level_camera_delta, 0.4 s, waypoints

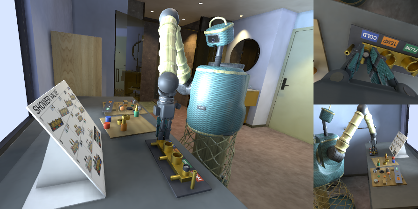R 54 301 639, 0 100 1, 32 1 -95, 20. Base. Camera 364, 2 25 97, 100 -9 0

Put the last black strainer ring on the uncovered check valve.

R500500500500500500515
